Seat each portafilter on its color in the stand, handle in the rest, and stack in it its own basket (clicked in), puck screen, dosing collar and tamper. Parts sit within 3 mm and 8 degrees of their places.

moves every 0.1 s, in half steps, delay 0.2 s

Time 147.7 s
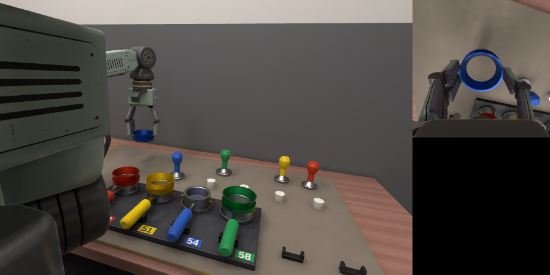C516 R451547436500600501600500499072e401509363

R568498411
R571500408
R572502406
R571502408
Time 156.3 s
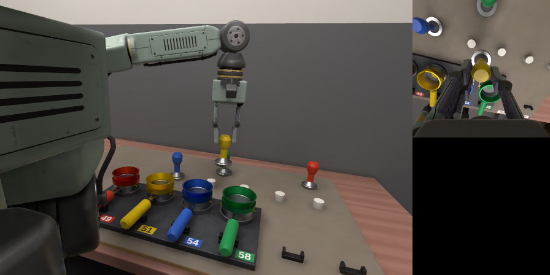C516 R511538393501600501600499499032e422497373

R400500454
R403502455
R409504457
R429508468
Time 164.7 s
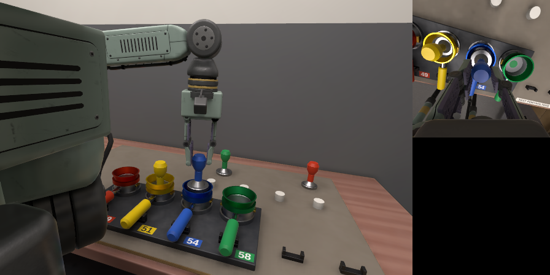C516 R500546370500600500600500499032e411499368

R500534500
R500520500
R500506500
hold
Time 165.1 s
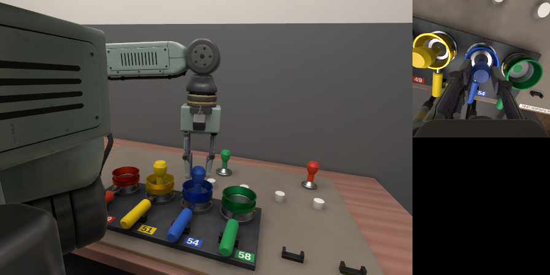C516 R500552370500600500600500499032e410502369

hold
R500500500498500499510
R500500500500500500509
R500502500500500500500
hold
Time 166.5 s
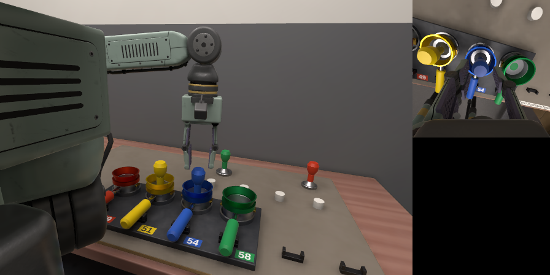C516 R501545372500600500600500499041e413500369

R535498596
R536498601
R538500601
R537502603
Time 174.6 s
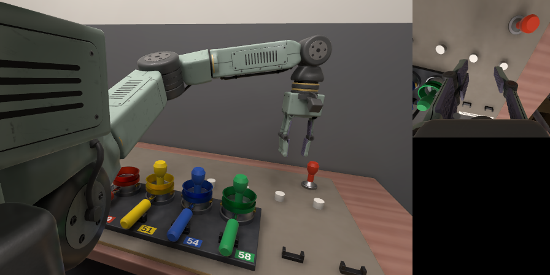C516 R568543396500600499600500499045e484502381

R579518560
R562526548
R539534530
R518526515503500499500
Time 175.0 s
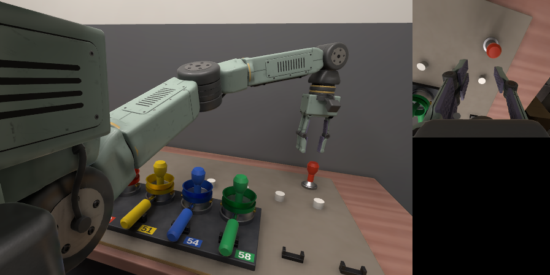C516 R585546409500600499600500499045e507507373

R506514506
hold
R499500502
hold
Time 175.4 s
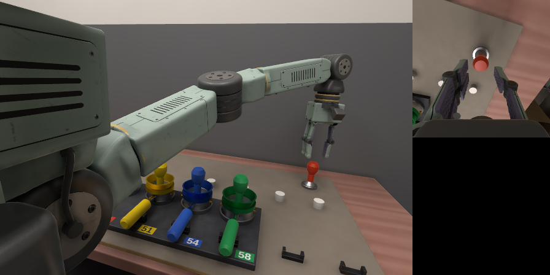C516 R588550412500600500600500499045e510509372

R500510500
R500528500
R500540500
R500542500
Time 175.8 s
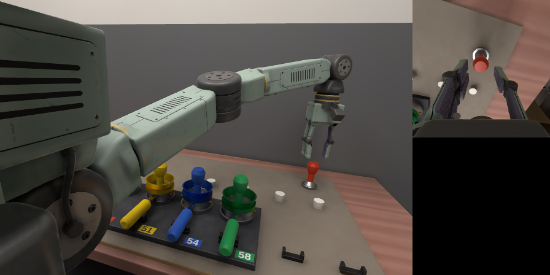C516 R588552412500600500600500499045e509510373

R498532499
R500518500
hold
R500502500
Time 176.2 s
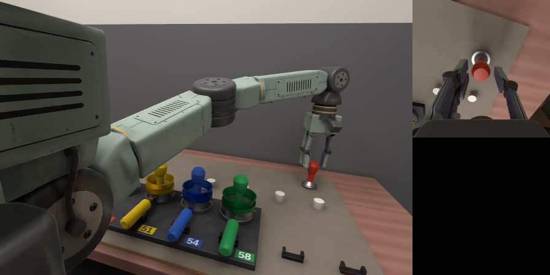C516 R588559412500600500600500499045e507513375

R498500499500500500480
hold
R500500500
hold
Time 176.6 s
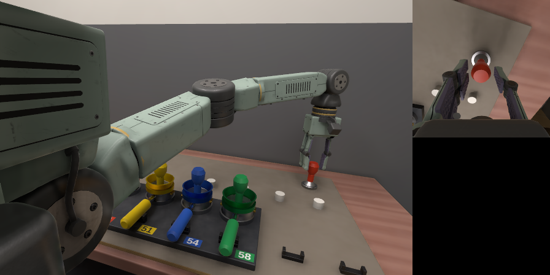C516 R588560412500600500600500499042e506513375

hold
hold
R500500500500500500492
hold
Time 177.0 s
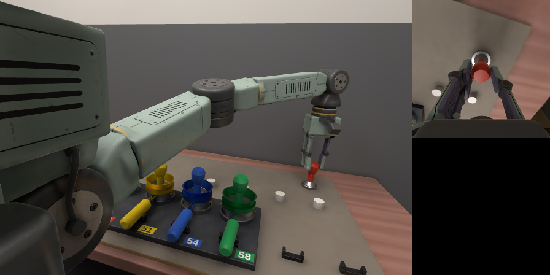C516 R588560412500600500600500499032e506513375

R500496500
R500478500
R501450498
R497420497
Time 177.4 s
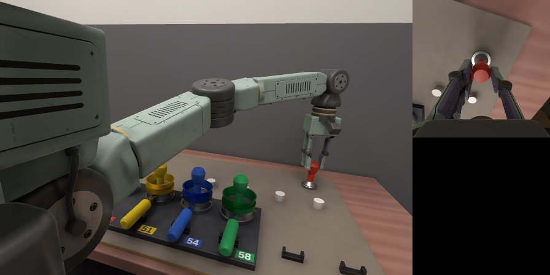C516 R588559412500600500600500499032e507513375

R489398496
R470396494
R451404490
R424424487
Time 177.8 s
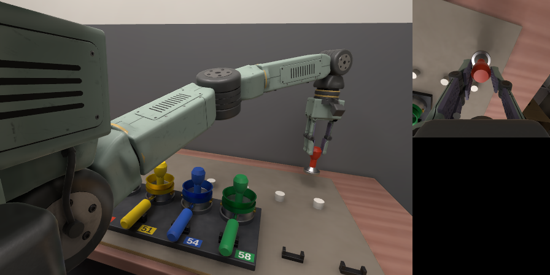C516 R586541411500600500600500499032e508504371

R406446483
R393472479
R388488475e368476530
R388498475
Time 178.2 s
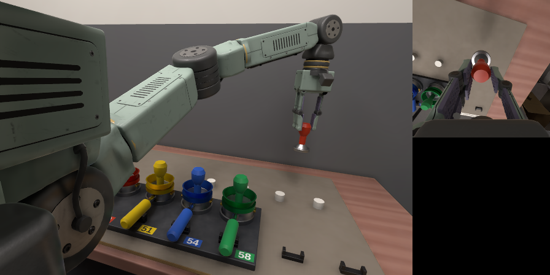C516 R569527408501600501600499499032e486495378

R387500477
R387500477
R387500477
R387500477
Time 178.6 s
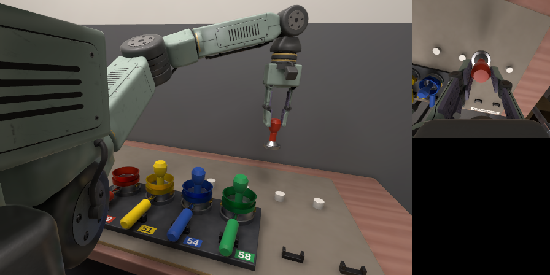C516 R545526403501600501600499499032e459493380

R387500477
R389500478
R389500478
R389500478e401512463
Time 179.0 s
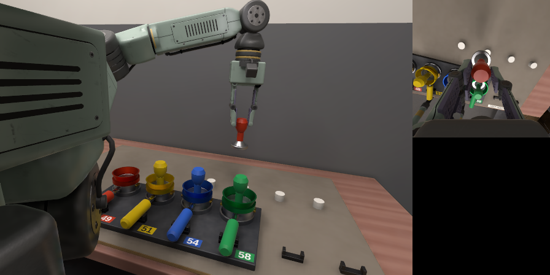C516 R521526398501600501600499499032e434494377

R387500477e403516457
R386500476e404522453
R386500476e407526450
R387500477e409512432
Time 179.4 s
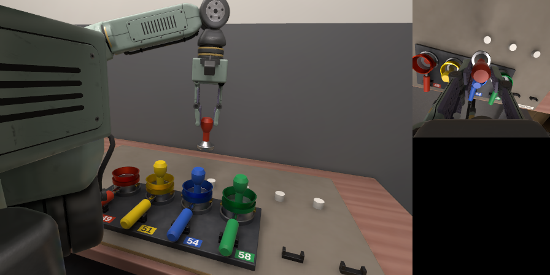C516 R497526393501600501600499499032e413497368

R389502478e415504419
R389504478e421500408
R393512479e428506406
R403532480e434512406
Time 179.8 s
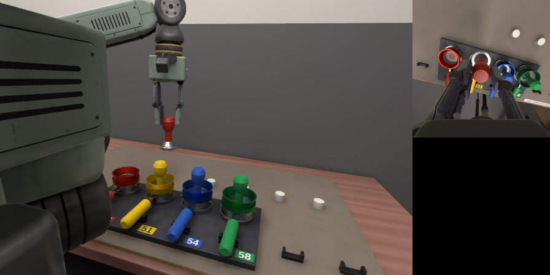C516 R473526388501600501600499499032e394499351

R417554483e446518416
R449556489e465522448
R478550497e482524479
R494536500
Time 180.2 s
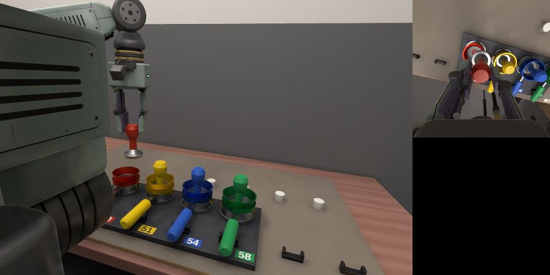C516 R453535384501600500600499499032e382503334

R500520500
R500506500
hold
hold
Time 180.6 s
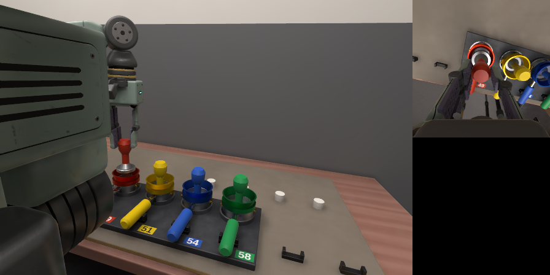C516 R452542383500600500600500499032e381506333

hold
R500508500
R500520500
R499530502
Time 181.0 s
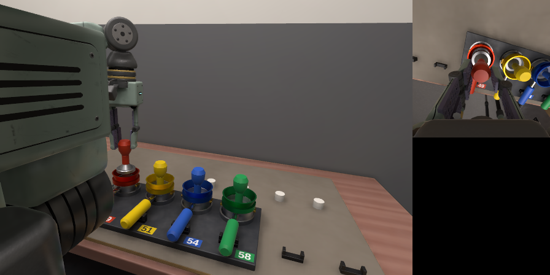C516 R452542383500600500600500499032e381507333

R499534502
R500534500
R501532498
R500520500
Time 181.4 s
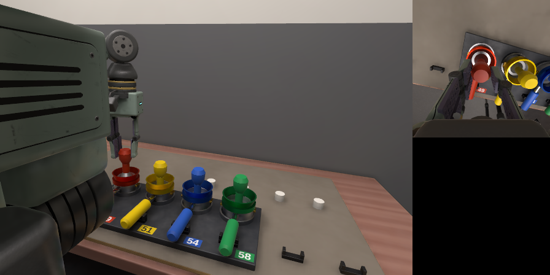C516 R452550384500600500600500499032e380511334

R500506500
hold
hold
R500502500500500500510
R500502500500500500509
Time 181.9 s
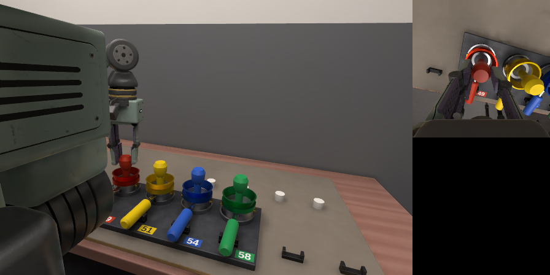C516 R452552384500600500600500499032e379512334

hold
hold
R500490500
R500476500
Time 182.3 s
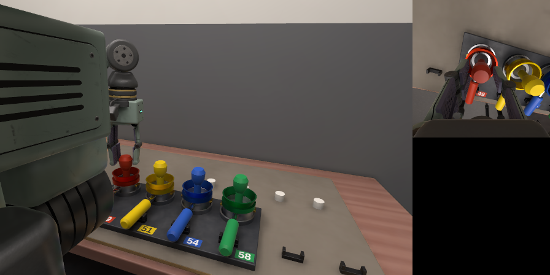C516 R452553384500600500600500499041e379512334

R500456500500500500540
R500436500500500500540e511464497
R500422500500500500540e515456499
R500422500500500500540e516460501
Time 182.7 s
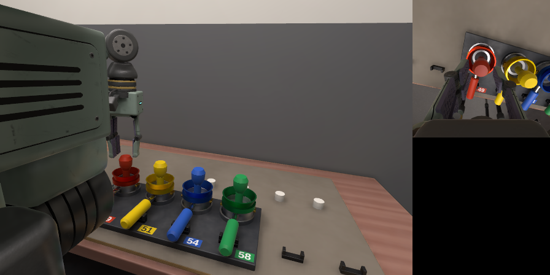C516 R452543384500600500600500499047e381507334

R500432500498500499540e515466501
R500452500498500499540
R500472500500500500540
R500488500500500500539
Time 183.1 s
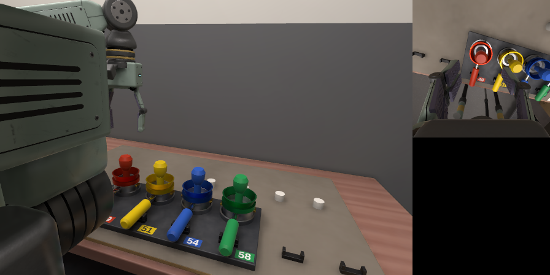C516 R452529384501600500600499499081e384500334

hold
hold
hold
hold
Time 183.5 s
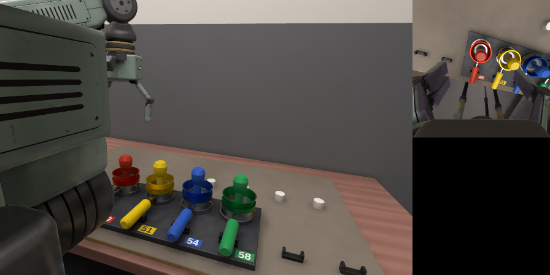C516 R452527384501600500600499499115e384499334

hold
hold
hold
hold
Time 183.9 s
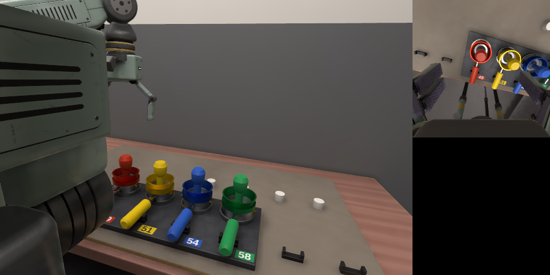C516 R452527384501600500600499499120e384499334

hold
hold
hold
hold
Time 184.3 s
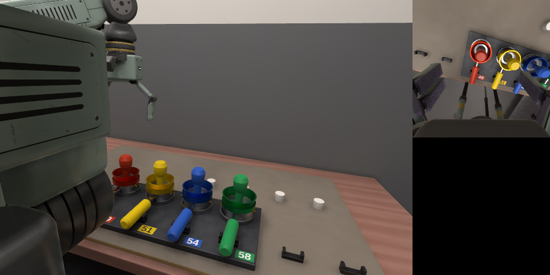C516 R452527384501600500600499499120e384499334

done
